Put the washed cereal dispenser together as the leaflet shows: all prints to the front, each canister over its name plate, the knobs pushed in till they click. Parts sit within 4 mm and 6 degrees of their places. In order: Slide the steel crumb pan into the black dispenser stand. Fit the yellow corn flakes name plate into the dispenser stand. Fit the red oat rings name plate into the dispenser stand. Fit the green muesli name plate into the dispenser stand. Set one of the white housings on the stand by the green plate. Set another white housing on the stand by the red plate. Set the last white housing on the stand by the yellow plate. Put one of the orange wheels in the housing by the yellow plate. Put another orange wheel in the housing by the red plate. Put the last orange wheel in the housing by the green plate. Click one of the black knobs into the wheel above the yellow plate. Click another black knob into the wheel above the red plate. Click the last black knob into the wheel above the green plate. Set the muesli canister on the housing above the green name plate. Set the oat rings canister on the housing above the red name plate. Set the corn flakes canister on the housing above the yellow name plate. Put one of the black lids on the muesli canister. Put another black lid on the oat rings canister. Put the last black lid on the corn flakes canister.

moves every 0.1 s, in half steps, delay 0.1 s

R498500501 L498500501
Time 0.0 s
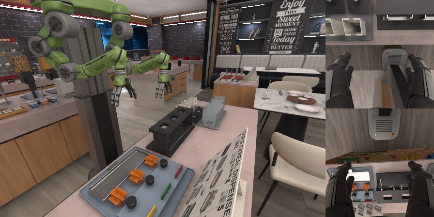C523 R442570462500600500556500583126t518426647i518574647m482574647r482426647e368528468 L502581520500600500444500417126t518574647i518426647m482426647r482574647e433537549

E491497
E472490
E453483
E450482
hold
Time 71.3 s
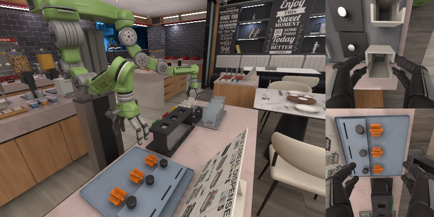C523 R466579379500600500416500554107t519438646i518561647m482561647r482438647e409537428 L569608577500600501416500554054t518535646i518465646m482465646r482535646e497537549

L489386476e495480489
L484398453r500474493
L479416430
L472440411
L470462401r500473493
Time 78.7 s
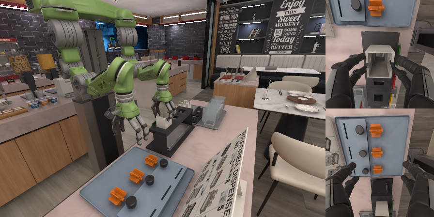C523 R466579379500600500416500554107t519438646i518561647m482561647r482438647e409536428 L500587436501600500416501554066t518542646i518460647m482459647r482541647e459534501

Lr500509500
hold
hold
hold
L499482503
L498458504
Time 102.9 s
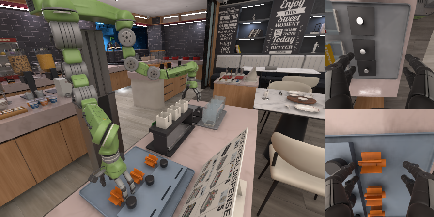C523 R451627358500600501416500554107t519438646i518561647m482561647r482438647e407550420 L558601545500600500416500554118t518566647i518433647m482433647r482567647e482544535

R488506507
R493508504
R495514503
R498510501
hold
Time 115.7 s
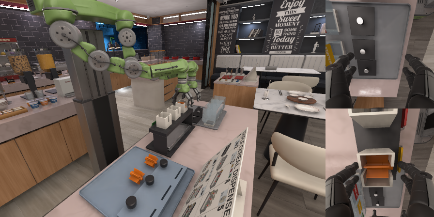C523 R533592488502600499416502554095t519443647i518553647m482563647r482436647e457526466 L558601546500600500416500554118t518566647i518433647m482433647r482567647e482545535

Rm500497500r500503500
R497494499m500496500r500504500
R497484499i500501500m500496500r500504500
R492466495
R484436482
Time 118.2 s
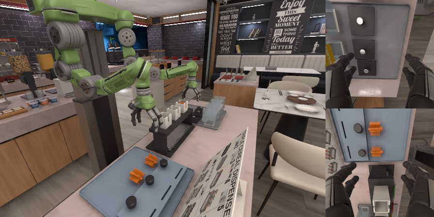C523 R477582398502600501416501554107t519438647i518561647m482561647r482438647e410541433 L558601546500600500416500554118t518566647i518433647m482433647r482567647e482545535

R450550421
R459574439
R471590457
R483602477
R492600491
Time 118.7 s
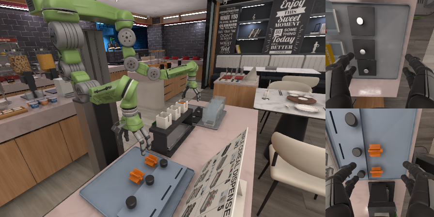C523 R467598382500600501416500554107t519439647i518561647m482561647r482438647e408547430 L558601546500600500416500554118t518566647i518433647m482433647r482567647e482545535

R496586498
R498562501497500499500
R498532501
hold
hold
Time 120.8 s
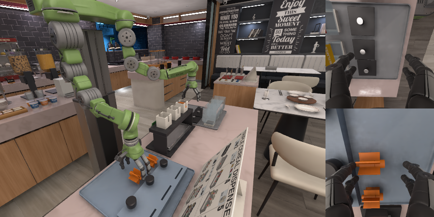C523 R465628382500600500415500553107t519438647i518561647m482561647r482438647e406557431 L558601546500600500416500554118t518566647i518433647m482433647r482567647e482545535

R497510499
hold
hold
hold
R500498500t500502500i500498500m500499500r500501500
R503498498t500507500i500492500m500493500r500507500
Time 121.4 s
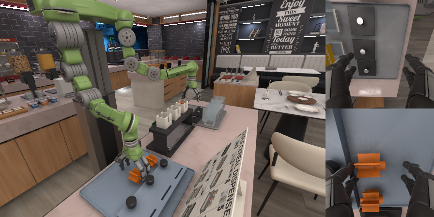C523 R465630382500600500415500553107t519438647i518561647m482561647r482438647e406557431 L558601546500600500416500554118t518566647i518433647m482433647r482567647e482545535

R503500498t500511500i500488500m500490500r500511500
R502500496t500510500i500488500m500490500r500511500
R502500496t500507500i500488500m500490500r500511500
R502498496t500505500i500488500m500489500r500511500
R502498499t500505500i500488500m500489500r500511500
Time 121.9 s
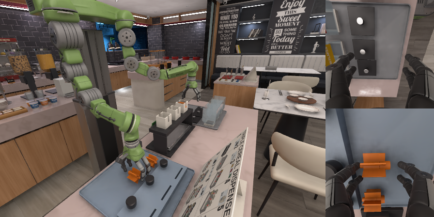C523 R466630381500600500415500553080t519450647i518546647m482549647r482452647e407557430 L558601546500600500416500554118t518566647i518433647m482433647r482567647e482545535

R502498499t500506500i500495500m500489500r500511500
R503500498t500508500i500495500m500495500r500505500
R502500496t500508500i500497500m500495500r500505500
R502498496t499500500i500499500m500499500r500502500
R502498496t500511499i500480496m500480496r500520496
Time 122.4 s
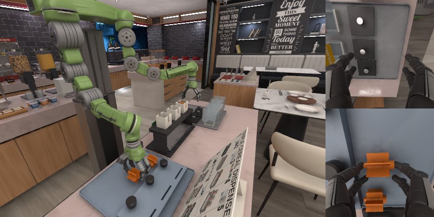C523 R467630380500600500415500553063t519459647i518538647m482538647r482463647e408556430 L558601546500600500416500554118t518566647i518433647m482433647r482567647e482545535

R503498498t500524494i500461487m500463487r500537487
R503500498t500534490i500453480m500456480r500543480
R503500498t500527493i500462486m500478490r500522490
R501500497t500519496i500471492m500504503r500496503
R501500497t500511499i500481496m500513507r500487507
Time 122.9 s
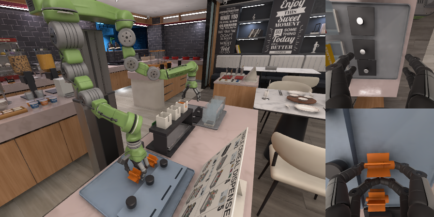C523 R468629380500600500415500553058t518461646i518535646m482506637r482495637e410556428 L558601546500600500416500554118t518566647i518433647m482433647r482567647e482545535

Rt500507500i500486498m500517507r500483507
Rt500504500i500490499m500517505r500483505
Rt500503500i500494500m500513503r500487503
R498492501t500501500i500497500m500511502r500490502
R497456499i500497500r500493501
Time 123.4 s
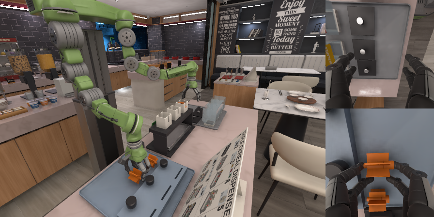C523 R468629379500600500415500553061t518459647i518536647m482526645r482474645e410556428 L558601546500600500416500554118t518566647i518433647m482433647r482567647e482545535

R497416499t500504500i500493499m500501500r500499500
R498396501t500509499i500487498m500492498r500508498
R500392504t500515498i500479495m500483496r500516496
R505394511t500516497i500477494m500484495r500516495
R512396523t500513498i499481496m500493498r500507498e513458499
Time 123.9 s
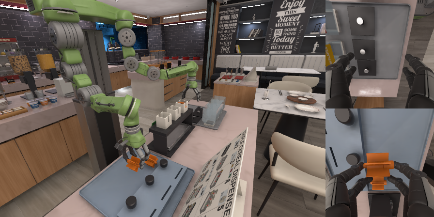C523 R469609380501600499415501553060t518459647i518535647m482523645r482477644e409552429 L558601546500600500416500554118t518566647i518433647m482433647r482567647e482545535

R523408540t500508499i499487498m500505502r500495502e515460502 Le502502499
R533418555t500505500i499491499m500511504r500489504e519462507 Le502510499
R539436570t500503500i499494499m500512503r500488503
R545448578t500502500i499496500m500510502r500490502
R547460586t500501500i499498500m500508501r500492501
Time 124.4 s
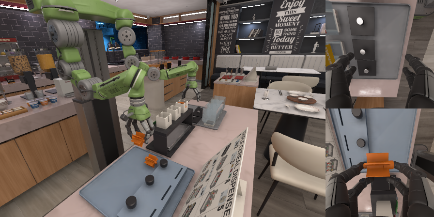C523 R476586392500600499415501553061t518458647i518535647m482524645r482476645e412543431 L558601546500600500416500554118t518566647i518433647m482433647r482567647e482545535

R548468588t500505500i499494499m500501500r500499500
R550470587t500509499i499488497m500493498r500507498
R550472587t500515498i499480495m500485496r500515496
R549472589t500516498i499479495m500485496r500515496
R549470589t500513498i499482496m500493498r500507498
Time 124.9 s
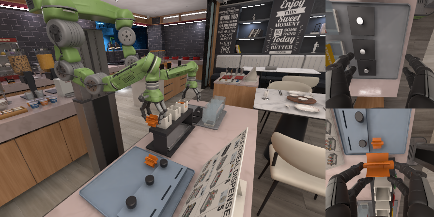C523 R490577415500600499415500553060t518459647i518534646m482524644r482477644e419538436 L558601546500600500416500554118t518566647i518433647m482433647r482567647e482545535

R548470588t500508499i499488498m500504501r500496501
R547470586t500505499i499492499m500511503r500490503
R547470586t500503499i499495499m500512503r500488503
R547472586t500502500i499497500m500510502r500490502
R548472588t500503500i499497500
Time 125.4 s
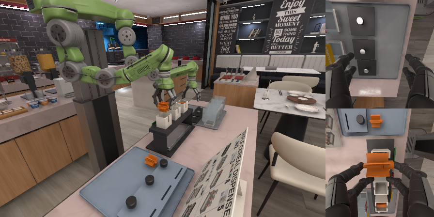C523 R505569441499600499415500553061t518458646i518535646m482526645r482475645e434531445 L558601546500600500416500554118t518566647i518433647m482433647r482567647e482545535

R549476585t500507500i499491499m500498500r500501500
R546496580t500512499i499484497m500490498r500510498
R539522573t500516498i499478495m500484496r500516496
R523544544t500514498i499480495m500489497r500511497
R509550518t500509499i499485497m500499500r500501500
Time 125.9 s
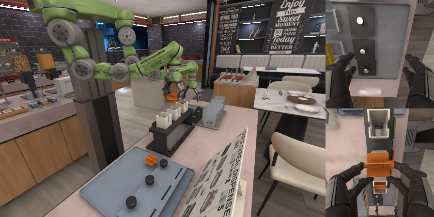C523 R517568461499600499415499553060t518459647i518535647m482521644r482480644e444529452 L559601546500600500416500554118t518566647i518433647m482433647r482567647e482545535

R498534501t500506499i499490498m500509502r500491502
Rt500503500i499494499m500512503r500488503
Rt500502500i499496499m500511502r500489502
Rt500501500i499497500m500508502r500492502
Rt500505499i498493499m500501500r500499500
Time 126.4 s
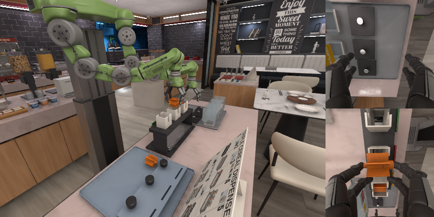C523 R518575464500600500415500553061t518458647i518535646m482527645r482474645e444534453 L558601546500600500416500554118t518566647i518433647m482433647r482567647e482545535

Rt500510499i498487498m500492498r500508498
Rm500518501r500481501
Rm500519501r500481501
Rr500481501
Rm500511499r500489499
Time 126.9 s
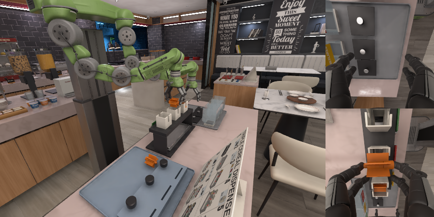C523 R518575464500600500415500553060t518459646i518535647m482540647r482461647e444534453 L559601546500600500416500554118t518566647i518433647m482433647r482567647e482545535

Rr500493500
hold
Rm500502500
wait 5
R494498499
hold
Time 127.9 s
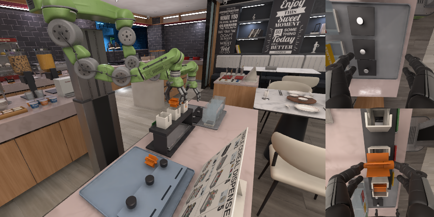C523 R518575464500600500415500553060t518459646i518535647m482551646r482449647e444534453 L558601546500600500416500554118t518566647i518433647m482433647r482567647e482545535

hold
hold
R497500499501502502500
R496500500503502505500
R496502500504502507500
R497506499
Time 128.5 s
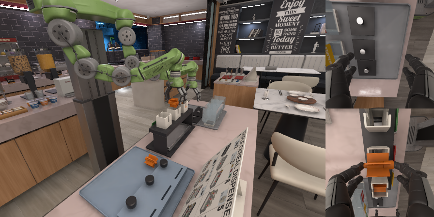C523 R518576464497600501416497554060t518459646i518535647m482551646r482449647e445533453 L558601546500600500416500554118t518566647i518433647m482433647r482567647e482545535

R497510499
R496510500
R496510500
R496510498
R497508499
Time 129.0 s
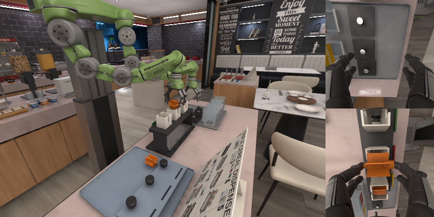C523 R518579464496600502416496554060t518459646i518535647m482551646r482449647e445534453 L558601546500600500416500554118t518566647i518433647m482433647r482567647e482545535

R497510499
R497510499
R497508499
R496508500
R496510500
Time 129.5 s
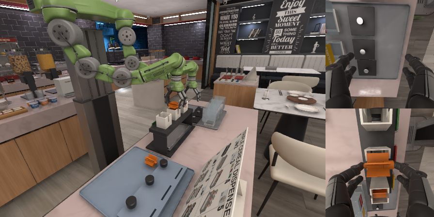C523 R518582464496600502416496554060t518459646i518535647m482551646r482449647e445536453 L559601546500600500416500554118t518566647i518433647m482433647r482567647e482545535

R496510498
R497510499
R497510499
R497510499
R497508499
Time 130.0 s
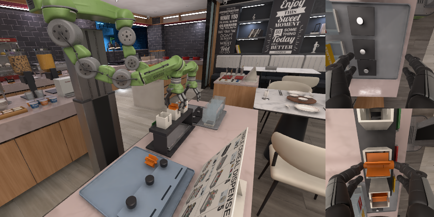C523 R518585464496600502416496554060t518459646i518535647m482551646r482449647e444537453 L558601546500600500416500554118t518566647i518433647m482433647r482567647e482545535

R497508499
R497510499
R496510498
R497510499
R497510499
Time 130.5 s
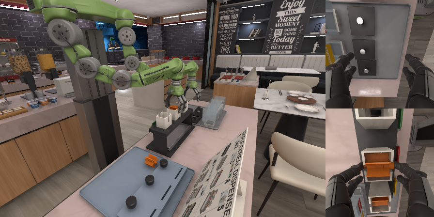C523 R518588464496600502416496554060t518459646i518535647m482551646r482449647e444539453 L558601546500600500416500554118t518566647i518433647m482433647r482567647e482545535

R496510500
R494510499
R496510498
R497510499
R497510499
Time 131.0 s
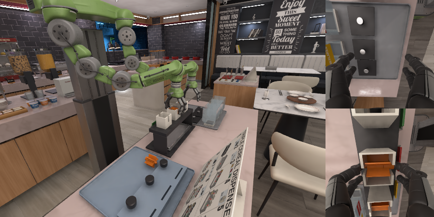C523 R518591464496600502416496554060t518459646i518535647m482551646r482449647e444540453 L558601546500600500416500554118t518566647i518433647m482433647r482567647e482545535

R497508499
hold
hold
R496508498
hold
R497498499
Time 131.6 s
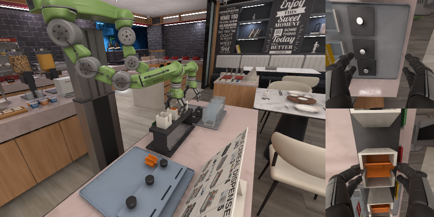C523 R518592464497600502416496554060t518459646i518535646m482551646r482449647e444540453 L558601546500600500416500554118t518566647i518433647m482433647r482567647e482545535

hold
hold
hold
hold
hold
R494500499
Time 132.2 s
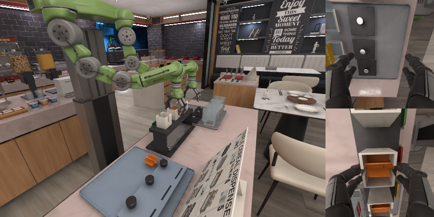C523 R518592464496600502416496554060t518459646i518535646m482551646r482449647e444540453 L558601546500600500416500554118t518566647i518433647m482433647r482567647e482545535

R494502499
R494504499
R494506499
R494508499
hold
hold
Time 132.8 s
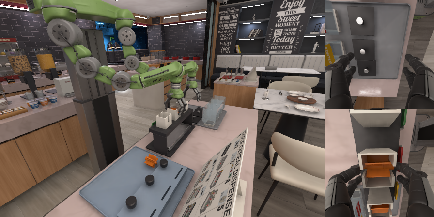C523 R518592464497600502416496554060t518459646i518535646m482551646r482449647e444540453 L558601546500600500416500554118t518566647i518433647m482433647r482567647e482545535

Rt500504500i500494499
Rt500501500i500500501
Rt500499500i500501500m500501500r500499500
Rt500498500i500501500m500502500r500498500
Rt500498500i500501500m500503500r500497500
Rt500497500i500502500m500504500r500496500
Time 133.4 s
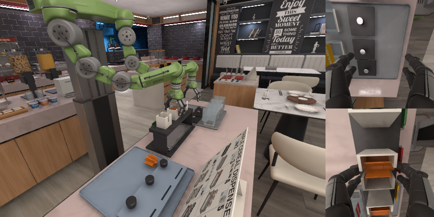C523 R517593464496600502416496554064t518457646i518537646m482551646r482449647e443540453 L559601546500600500416500554118t518566647i518433647m482433647r482567647e482545535

Rt500490500i500513500m500508500r500491500
Rt500485500i500521500m500513500r500487500
Rt500485500i500521500m500513500r500487500
Rm500507500r500493500
Rm500501500r500499500
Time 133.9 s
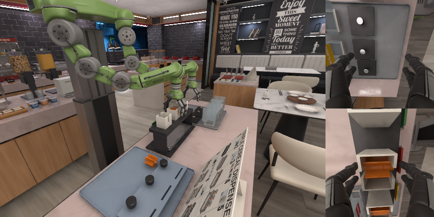C523 R517593464496600502416496554101t518441647i518558647m482566647r482433647e443540453 L558601546500600500416500554118t518566647i518433647m482433647r482567647e482545535

Rm500497500r500503500
Rm500495500r500504500
Rr500504500
R497492499
R497482499
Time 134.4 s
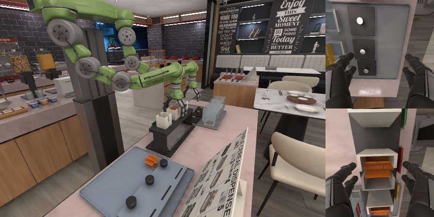C523 R517593464496600502416496554107t518438647i518561647m482562647r482437647e443540452 L558601546500600500416500554118t518566647i518433647m482433647r482567647e482545535

R492458491
R483428473
R469428451499498498500
R451458427
R441488410498500501500e449500464 Le503502501
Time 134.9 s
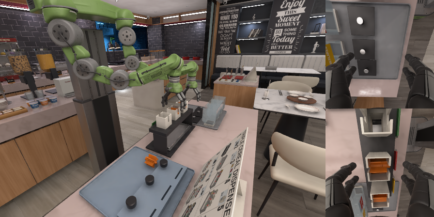C523 R514581459498600502416497554107t518438647i518561647m482562647r482438647e441538450 L559601546500600500416500554118t518566647i518433647m482433647r482567647e482545535

R438502402
R438508402498500501500
R439510404497500499500
R439510404
R439512404
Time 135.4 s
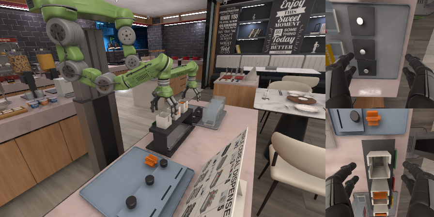C523 R498581431499600501416499554107t518438647i518561647m482562647r482438647e423541440 L558601546500600500416500554118t518566647i518433647m482433647r482567647e482546535

R440520405
R441536410497500499500
R448558422
R460580440
R474594459
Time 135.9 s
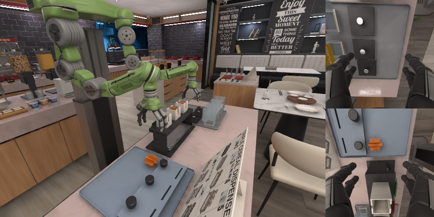C523 R483591408500600501416499554107t518438647i518561647m482562647r482438647e413548436 L558601546500600500416500554118t518566647i518433647m482433647r482567647e482546535

R486604478499500498500
R493598493
R496580500
R496554500
R498524501
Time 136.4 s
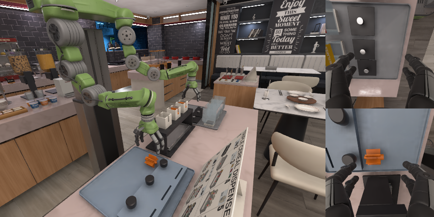C523 R481614404499600501416499554107t518438647i518561647m482562647r482438647e411554436 L559601546500600500416500554118t518566647i518433647m482433647r482567647e482546535

hold
hold
hold
R499532498
R499562498
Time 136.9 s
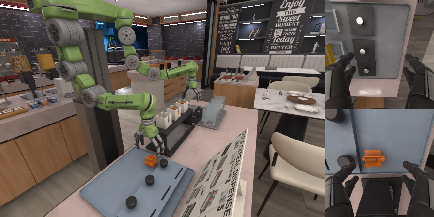C523 R481618404500600500416500554107t518438647i518561647m482562647r482438647e411555436 L558601546500600500416500554118t518566647i518433647m482433647r482567647e482546535

R496552500
R494524502499498498500
R490508504
R487506506
R490508504
